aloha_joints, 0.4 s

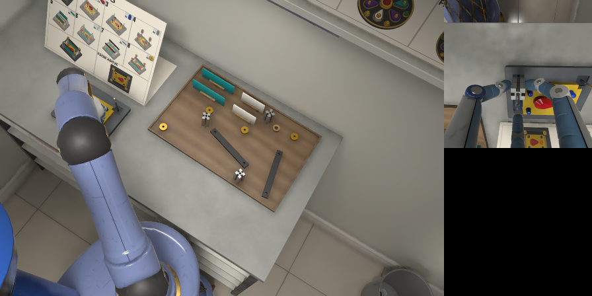R joints -56 43 -1 88 -1 49 -5, 361 424 909, 2 -2 -100, 48 87 -1, 26, tips 0 -22 146, 20 11 146, -16 9 146. Torso joints 563. Base. Camera 38 -134 2079, 38 16 -91, 53 -84 7
[-0.980, 0.746, -0.019, 1.543, -0.018, 0.863, -0.088, 0.18, 0.000, -0.022, 0.146, 0.020, 0.011, 0.146, -0.016, 0.009, 0.146, 0.563, 0.000, 0.000, 0.000]

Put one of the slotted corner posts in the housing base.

[-0.979, 0.722, -0.018, 1.538, -0.019, 0.893, -0.088, 0.28, 0.000, -0.027, 0.146, 0.025, 0.014, 0.146, -0.023, 0.013, 0.146, 0.563, 0.000, 0.000, 0.000]
